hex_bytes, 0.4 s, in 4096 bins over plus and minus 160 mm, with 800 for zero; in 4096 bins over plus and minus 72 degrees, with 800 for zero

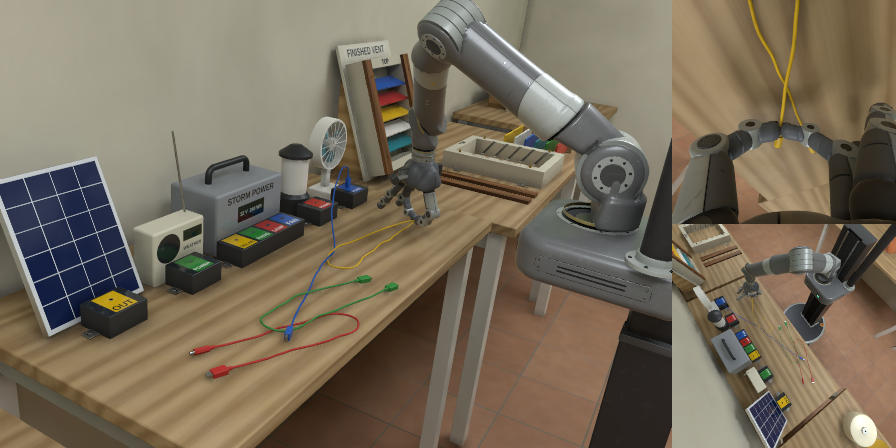R 264 616 1612, 3 100 9, -54 -6 84, 0, tips 0 -16 159, 30 114 166, 0 5 161, -30 109 169. Base. Camera 646, 3 37 93, 100 -9 0

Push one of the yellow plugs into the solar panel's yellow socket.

80171F92D8077FC855FF280080080080081B7E58008268038008257E6800800800
